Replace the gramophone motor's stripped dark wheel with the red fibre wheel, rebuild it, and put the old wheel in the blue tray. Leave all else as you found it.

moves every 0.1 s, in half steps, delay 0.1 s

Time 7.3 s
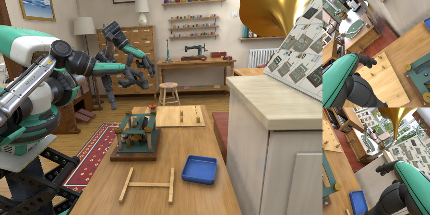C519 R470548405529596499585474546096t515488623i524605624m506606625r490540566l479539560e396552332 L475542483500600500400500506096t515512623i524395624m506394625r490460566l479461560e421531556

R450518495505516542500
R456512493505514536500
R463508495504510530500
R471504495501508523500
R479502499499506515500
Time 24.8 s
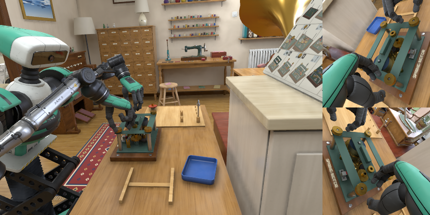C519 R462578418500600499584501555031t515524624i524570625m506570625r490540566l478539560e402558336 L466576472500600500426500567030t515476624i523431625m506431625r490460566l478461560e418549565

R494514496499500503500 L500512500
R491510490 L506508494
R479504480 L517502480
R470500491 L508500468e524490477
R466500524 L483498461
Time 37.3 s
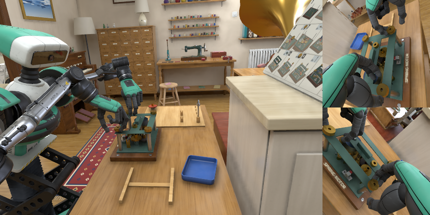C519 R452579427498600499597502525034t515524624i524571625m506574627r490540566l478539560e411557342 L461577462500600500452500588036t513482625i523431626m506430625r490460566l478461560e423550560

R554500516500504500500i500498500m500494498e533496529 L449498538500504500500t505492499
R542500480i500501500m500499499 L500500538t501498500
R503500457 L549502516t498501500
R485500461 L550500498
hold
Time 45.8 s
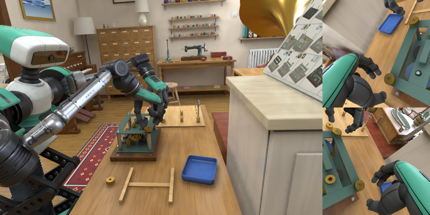C519 R488575415498600497584503554035t514522624i524572625m506572625r490540566l478539559e416559346 L494576470500600500426500567036t515479625i524428625m506428626r490460566l478461560e429549553

R503524501502498499500
R500514500
hold
hold
hold
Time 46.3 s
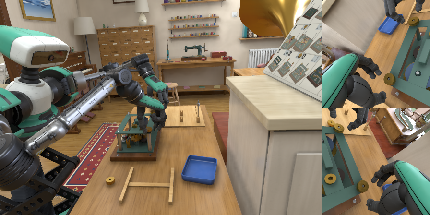C519 R488578415498600498583503555035t514522624i524572625m506572625r490540566l478539559e415560346 L494576470500600500426500567036t515479625i524428625m506428626r490460566l478461560e429549553

hold
hold
R499498498
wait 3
R500504500t501502500i500499500m500499500 L500504500499502498500t500496500i499502500m500502500
R498508501t501508499i500497499m500497499r500500499l500500499 L500508500t501491498i499504499m500504498r500500498l501499498
R498510501t501502500i500499500m500499500r500500501l501500500 L501510502t500496499i500502499m500502499r499500500l501500500
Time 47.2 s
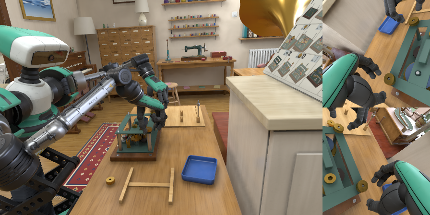C519 R488579415498600498583503555034t515523624i524571625m506572625r490540566l478539559e415561346 L494577470500600500426500567033t515477625i524429625m506429626r490460566l478461560e429549554

R497508499t501508498i500496499m500496499r500500499l501500499 L502508499t500501500i501500500m500501500
R486506488t500497501i500500501m500500501r500500501l500500501e484496484 L510506486i500499501m500499501r500500501l500500501
R473502481l500500501 L516502472i500499501
R466498505t499495501 L496500463e514490479
R463498541 L471498461
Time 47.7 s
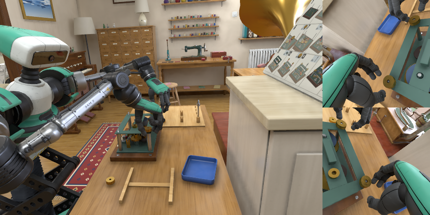C519 R485580413498600498584502555030t515525625i524570626m506570626r490540566l479539560e411560343 L496578467500600500426500568031t515476624i524430626m506430625r490460566l479461560e431549550

R457498567 L460498460
R451500575 L453498459
R491500557i501492499m501495499 L438496482t512492500
R545500534i500498499m501495498 L434496517t511489500
R559502500 L477500545t503497500
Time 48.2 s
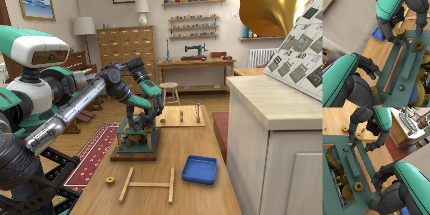C519 R480580426499600498584502555031t515523624i524569626m506571626r490540566l479539560e418560349 L484578460501600500426501568032t515477624i524430626m506430625r490460566l479461560e429548553

R543500471i500501500 L526502555t499500500
R535498453 L550500557
R533498447499502498500m500501501 L555500558m498508498e488498514
R503498444t493507499 L556502517i498505499m499511498
R463498451t497506499 L550502471i497511498m500503499
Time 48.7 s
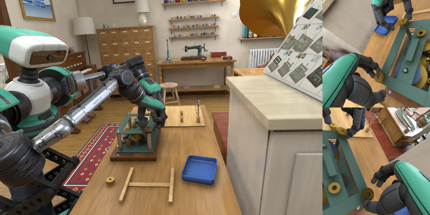C519 R490580418498600498584503554033t516521625i524570625m507570625r490540566l479539560e416561347 L491578472501600500427501568034t515476624i525425626m506429625r490460566l479461560e427549555

R448496488t499502500 L512498446i499503499
R452498533e494494494 L475496449m500499500
R453500564t501499500 L461498458
R452500572i501492499 L455498458t508497501
R493500557i500493499m501494498 L440496484t511491500
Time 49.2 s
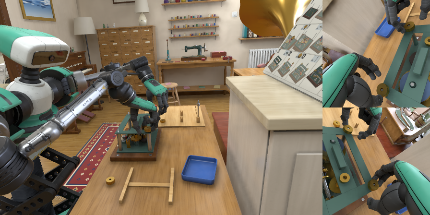C519 R479580424499600497584502554034t515524624i524571626m506574626r490540566l479539560e414560345 L490578461500600500426500568038t510484625i523431625m506431625r490460566l479461560e432548549

R545500534i500499500m500495499 L436496517t509489499
R559502502 L477502545t502497499
R543502471 L526502555t499501500
R533498452 L550500557
R533498445t494502500m500501500 L555500560i500499501e488500514
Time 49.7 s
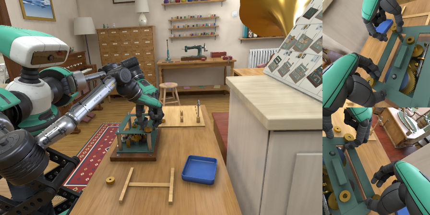C519 R488580422498600498584503554037t522518625i524570626m506569625r490540566l479539560e418561349 L487578468501600499427501568037t516476624i525426626m508422627r490460566l479461560e427550556

R503498444t493507500 L557502519i499504500m498511498e510494486
R464500453t496505500 L551502471i498510499m500503499
R448496488t499501500 L514498445i500503499m500500501
R454498532t500500499 L475498449m500499500
R453500564t501499500 L461498458i500499500m500499500
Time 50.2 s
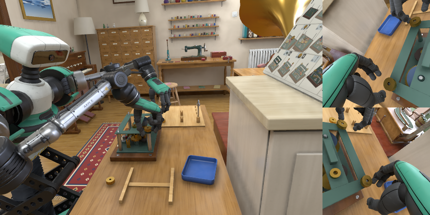C519 R484580414499600498584502554033t514524625i523574626m506570625r490540566l479539560e412561343 L495578465500600500426500568032t512478624i524431625m506431625r490460566l479461560e431548550

R453502574i501492499e520494517 L453500459t508497501
R491500557i500492499m501494499 L438496484t511491500e490494514
R545498534i500498500 L436498517t509489499e469496542
R558498502i500501500 L479498545t502497499
R543502471 L526502555t499500500
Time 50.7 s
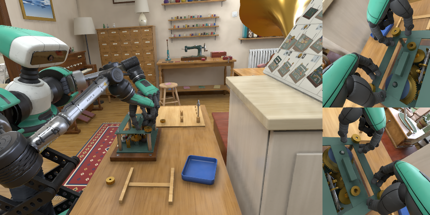C519 R484580427499600498584502554031t515523625i524569625m506570625r490540566l479539560e419560350 L482578462501600500426501568030t517475624i523430625m506430625r490460566l479461560e428548555

R535500453i500501500 L550500557
R533500447t495502499 L555502558
R503498444 L556502517t499501500m498511498
R463498451t496506499 L551502471i498510499m500503500
R448498488t499501500 L514498445
